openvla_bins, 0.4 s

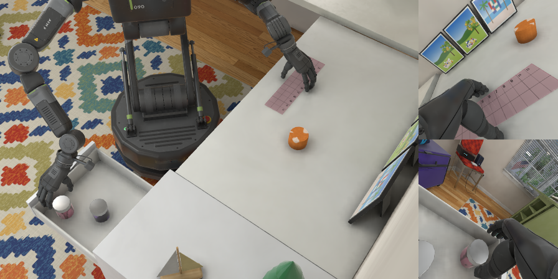R -519 200 1749, -6 66 75, -63 56 -54, 79, tips 15 0 125, 21 94 125, 4 94 125, -12 94 122, -28 96 107. L 320 -213 1864, 2 60 80, -80 -48 38, 91, tips 15 7 124, 21 -100 126, 4 -100 125, -12 -101 122, -28 -100 105. Camera 2121, -1 -58 -81

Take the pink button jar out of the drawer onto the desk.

127 145 147 128 124 122 200 128 129 128 128 127 128 128 127 128 128 127 128 128 129 129 128 127 128 128 128 128 244 128 128 128 128 128 128 128 128 128 128 128 128 128 128 128
